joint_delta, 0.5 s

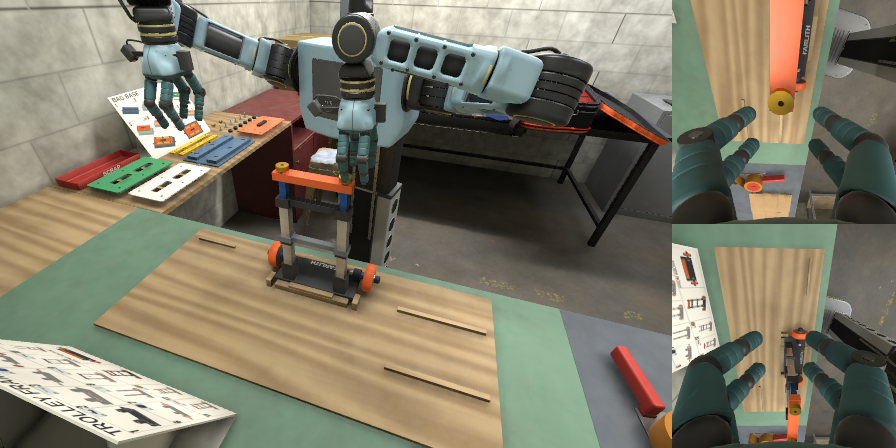R joints 120 43 -96 94 113 -103 -141, 464 -188 440, -2 0 -100, -97 -22 2, 40, tips 18 -28 131, 19 28 131, -19 28 131, -19 -28 131. L joints 107 51 -84 124 -70 104 -90, 356 165 377, -2 8 -100, -97 -25 0, 54, tips 19 35 132, 19 -35 131, -19 -34 131, -19 35 131. Torso joints 809. Base. Camera 876 408 652, -71 -39 -58, -50 86 3

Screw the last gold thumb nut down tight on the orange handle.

R499500500498499500498499t500500500i500500500m500500500r500500500 L547668577586600586453506t500503500i500496500m500496500r500504500 B500500500
